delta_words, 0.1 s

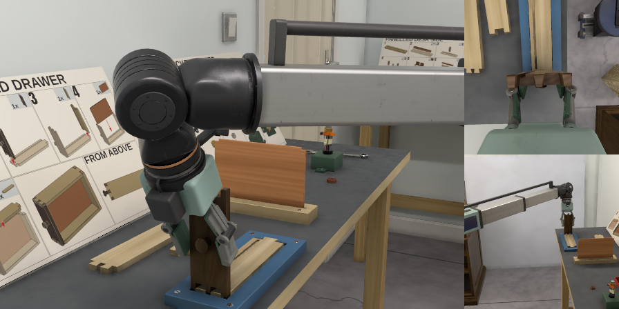R -34 272 647, 21 89 41, 89 1 -46, 51. Camera 354, 0 23 97, 100 0 0

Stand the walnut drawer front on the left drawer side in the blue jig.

R down 9 close 10
